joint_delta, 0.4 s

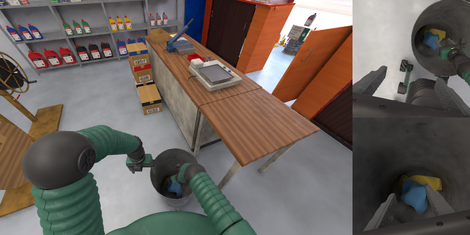R joints -24 103 0 66 1 -13 -1, 515 2 349, 37 16 -91, 40 -92 0, 60. L joints -1 24 4 127 -3 29 7, 403 173 747, 0 0 -100, 0 -100 0, 100. Torso joints 491. Base. Head 0 47. Camera 113 1 1478, 68 0 -73, 0 -100 0

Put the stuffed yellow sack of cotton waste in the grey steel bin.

R499331500698502471500500 B500500500
